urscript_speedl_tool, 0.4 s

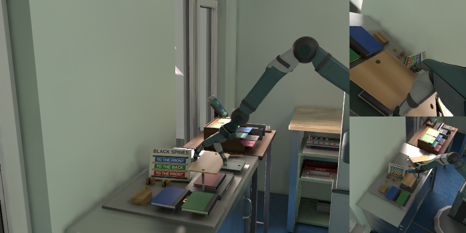R 142 544 1496, -4 100 -1, -93 -3 37, 96, tips 15 -18 119, 21 112 121, 4 112 122. Base. Camera 667, 0 22 97, 100 2 0

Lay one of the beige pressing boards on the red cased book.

speedl(in_tool([-0.001, 0.000, 0.023, 0.00, 0.00, 0.00]), a=5)
rq_move(0)
set_thumb([0.000, 0.000, 0.000])
set_index([0.000, 0.000, 0.000])
set_middle([0.000, 0.000, 0.000])
set_base([0.000, 0.000, 0.000])
